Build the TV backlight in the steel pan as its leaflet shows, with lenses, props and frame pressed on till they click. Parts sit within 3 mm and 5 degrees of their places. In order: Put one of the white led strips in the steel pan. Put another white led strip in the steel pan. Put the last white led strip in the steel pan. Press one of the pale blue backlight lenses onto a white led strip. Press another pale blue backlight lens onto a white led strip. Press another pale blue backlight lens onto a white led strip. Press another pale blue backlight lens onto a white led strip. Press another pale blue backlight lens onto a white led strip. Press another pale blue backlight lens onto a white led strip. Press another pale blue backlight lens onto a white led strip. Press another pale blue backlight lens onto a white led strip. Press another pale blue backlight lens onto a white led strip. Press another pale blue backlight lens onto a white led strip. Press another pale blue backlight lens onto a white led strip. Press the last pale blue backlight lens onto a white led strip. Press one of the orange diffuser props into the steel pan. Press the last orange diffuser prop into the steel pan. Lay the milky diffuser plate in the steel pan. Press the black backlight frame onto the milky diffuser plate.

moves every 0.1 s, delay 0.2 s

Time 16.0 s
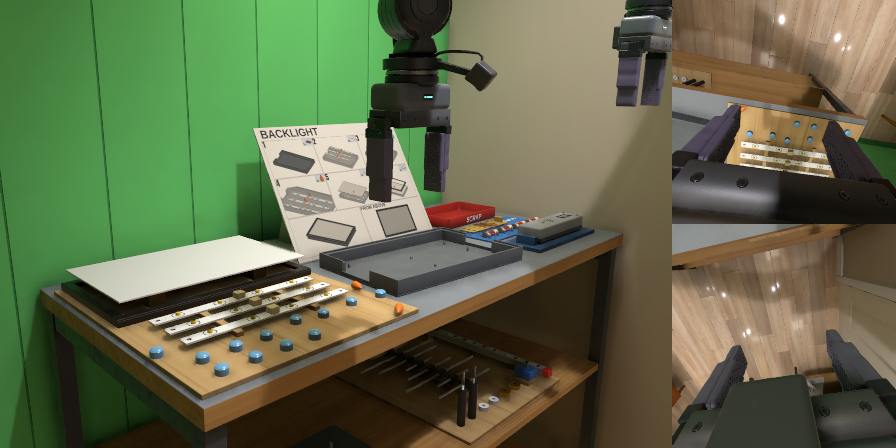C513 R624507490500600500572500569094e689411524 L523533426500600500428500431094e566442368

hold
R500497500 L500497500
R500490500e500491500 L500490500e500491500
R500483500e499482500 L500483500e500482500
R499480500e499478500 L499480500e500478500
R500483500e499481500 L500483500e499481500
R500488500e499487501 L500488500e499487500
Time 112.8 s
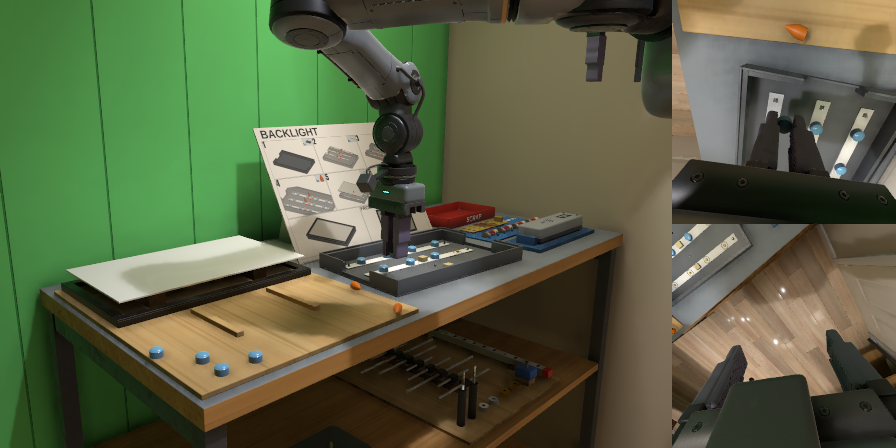C513 R623497509500600500595500532094e697401507 L531574505500600500437500578017e496474452

L532500541e526503544
L532500541
L532500542
L533500541
L532502541
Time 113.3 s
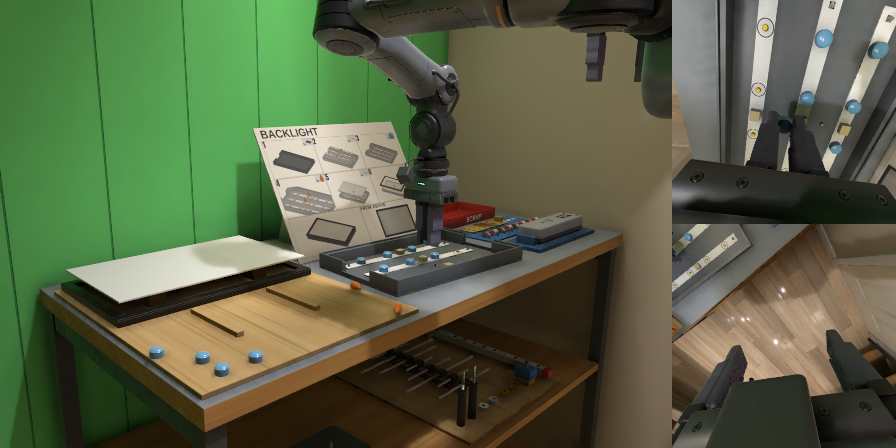C513 R623497509500600500595500532094e697401507 L549574528500600500437500578017e511476476

L530505539
L523510529
L514514517
L505510507
L501503502
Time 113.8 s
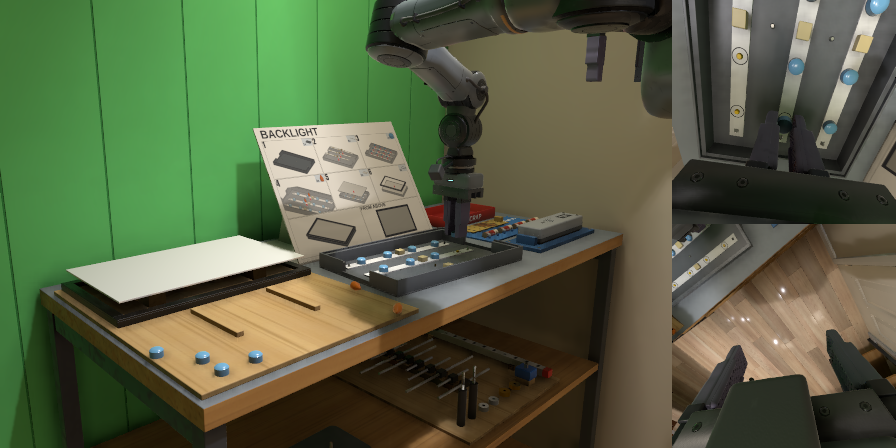C513 R623497509500600500595500532094e697401507 L565577547500600500437500578017e529480491

hold
hold
L500506500
L499512500e503503501
L500513499
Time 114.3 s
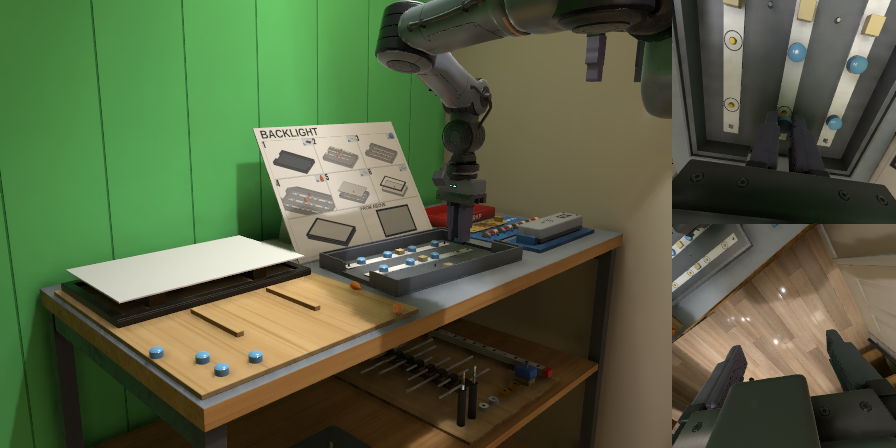C513 R623497509500600500595500532094e697401507 L566579548500600500437500578017e530481491

L500510500
L500507500
L500504500
hold
hold
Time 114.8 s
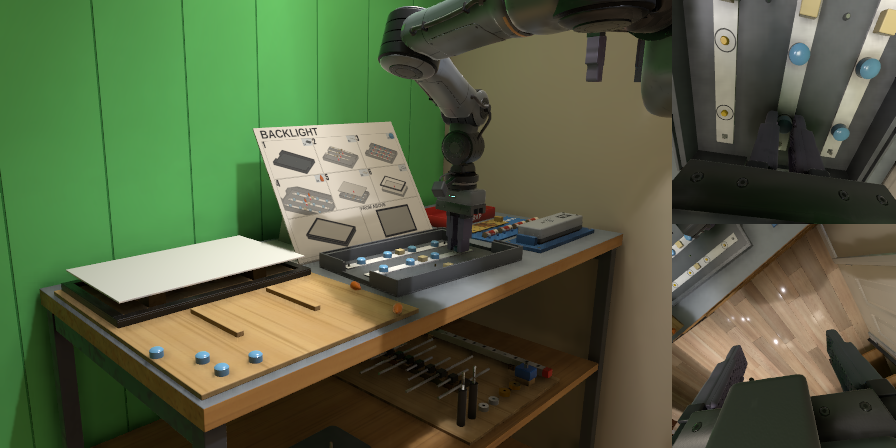C513 R623497509500600500595500532094e697401507 L566584548500600500437500578017e531483491

L500506500
L500511500
L500511499
hold
hold
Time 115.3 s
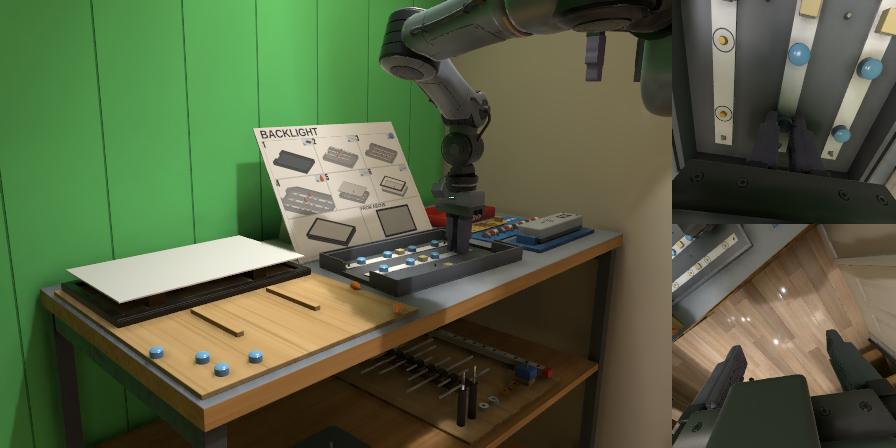C513 R623497509500600500595500532094e697401507 L566585548500600500437500578017e532483491

L500513500
L500514500
hold
L500515500
hold
hold
